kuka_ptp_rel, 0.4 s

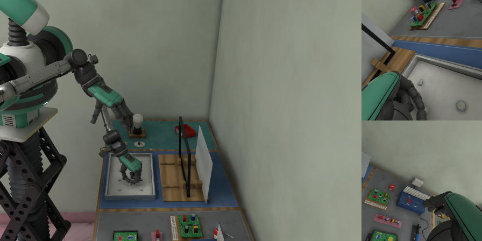R joints 108 72 -86 127 -104 82 -124, 422 -221 471, 0 0 -100, 100 0 0, 96, tips 15 -12 123, 21 106 124, 4 106 125, -13 107 122, -28 104 102. L joints 26 42 -72 99 5 -47 62, 396 108 14, 0 -1 -100, -97 25 0, 0, tips 17 -37 106, 20 -50 105, 7 -44 73, -10 -41 64, -22 -39 59. Torso joints 421. Base. Camera 779 -1264 1015, -12 89 -43, 98 17 7

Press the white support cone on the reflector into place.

R: PTP_REL {A1 -0.05, A2 -0.12, A3 -0.05, A4 -0.19, A5 -0.03, A6 -0.05, A7 -0.06}
L: PTP_REL {A1 -0.20, A2 -0.46, A3 -0.04, A4 -0.82, A5 -0.33, A6 0.43, A7 0.09}
L: SET_little({little_x 1.0, little_y 0.0, little_z -1.2})
